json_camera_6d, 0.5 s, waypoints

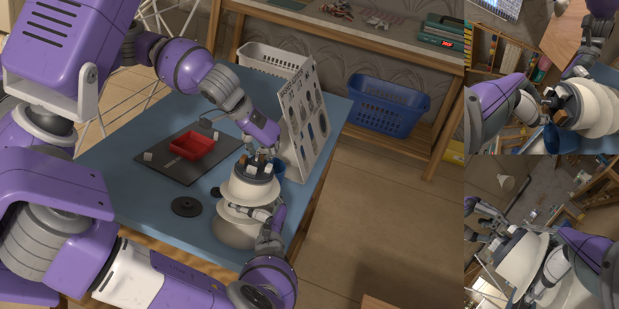R 51 103 1182, -60 -49 63, 79 -29 54, 96, tips 14 -15 122, 21 105 124, 4 101 127, -13 118 116. L 68 -2 1150, 3 51 86, -91 -33 23, 12, tips 15 -27 124, 15 -64 125, 7 -44 74, -10 -40 66. Base. Camera 807, 17 -84 -52
{"right": {"position": [0.051, 0.103, 1.182], "rotation": [0.088, -0.821, -0.564, 0.793, -0.285, 0.539], "gripper": 0.096, "thumb": [0.014, -0.015, 0.122], "index": [0.021, 0.105, 0.124], "middle": [0.004, 0.101, 0.127], "ring": [-0.013, 0.118, 0.116]}, "left": {"position": [0.068, -0.002, 1.150], "rotation": [-0.404, 0.793, -0.455, -0.914, -0.332, 0.233], "gripper": 0.012, "thumb": [0.015, -0.027, 0.124], "index": [0.015, -0.064, 0.125], "middle": [0.007, -0.044, 0.074], "ring": [-0.010, -0.040, 0.066]}, "base": [0.000, 0.000, 0.000]}

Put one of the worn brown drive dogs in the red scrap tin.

{"right": {"position": [0.050, 0.103, 1.182], "rotation": [0.079, -0.820, -0.567, 0.802, -0.285, 0.525], "gripper": 0.089, "thumb": [0.013, 0.016, 0.127], "index": [0.021, 0.095, 0.127], "middle": [0.004, 0.089, 0.128], "ring": [-0.013, 0.112, 0.118]}, "left": {"position": [0.068, 0.005, 1.159], "rotation": [-0.403, 0.791, -0.460, -0.915, -0.331, 0.232], "gripper": 0.000, "thumb": [0.016, -0.037, 0.122], "index": [0.017, -0.053, 0.122], "middle": [0.007, -0.044, 0.071], "ring": [-0.010, -0.041, 0.063]}, "base": [0.000, 0.000, 0.000]}
